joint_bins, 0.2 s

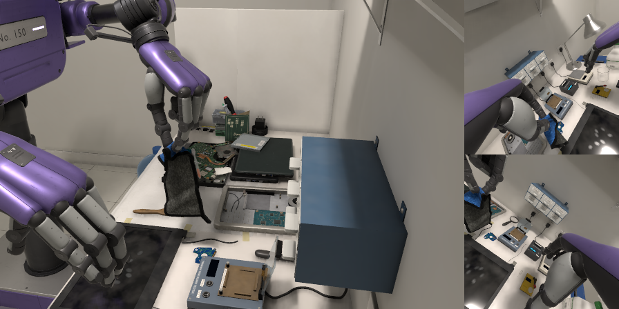R joints 26 96 -19 115 80 -56 28, 658 -681 260, 0 0 -100, 100 0 0, 168, tips 26 -19 216, 37 182 218, 7 183 219, -22 184 213, -49 181 180. L joints 102 -9 -86 71 69 -69 63, 750 -336 324, -6 -13 -99, -91 42 0, 0, tips 28 -70 215, 28 -100 217, 11 -79 110, -18 -75 98, -39 -74 89. Torso joints 427. Camera 1042 -1152 725, -15 88 -46, 99 17 0

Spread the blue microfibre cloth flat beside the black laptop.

128 128 128 128 128 128 128 255 128 128 128 128 128 128 128 128 128 128 128 128 128 128 128 128 128 128 128 128 128 128 0 128 128 128 128 128 128 128 128 128 128 128 128 128 128 128 128
